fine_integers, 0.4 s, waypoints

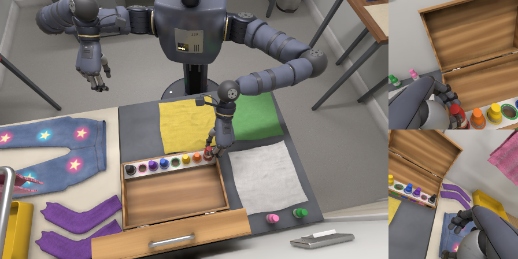R 440 -240 273, 0 0 -100, 100 0 0, 38, tips 15 20 125, 24 73 125, 6 73 125, -10 40 66, -22 39 59. L 588 135 123, 21 -35 -91, -91 -40 -5, 13, tips 15 -31 124, 24 -59 125, 6 -60 125, -10 -43 56, -22 -42 51. Base. Camera 852 120 863, -41 -6 -91, -12 99 -1
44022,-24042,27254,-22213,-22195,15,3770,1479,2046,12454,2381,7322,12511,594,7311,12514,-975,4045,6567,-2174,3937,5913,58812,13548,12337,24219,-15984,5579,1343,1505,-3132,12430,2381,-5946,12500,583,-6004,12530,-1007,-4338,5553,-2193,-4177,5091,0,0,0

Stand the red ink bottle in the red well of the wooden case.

44015,-24031,27270,-22216,-22195,13,3761,1463,2049,12454,2379,7315,12550,591,7317,12511,-977,4050,6555,-2159,3936,5917,58728,13492,10413,24159,-16004,5602,41,1592,-4517,12034,2270,-5389,12316,557,-5242,12184,-1023,-4368,5527,-2130,-4096,5113,-1,0,-3
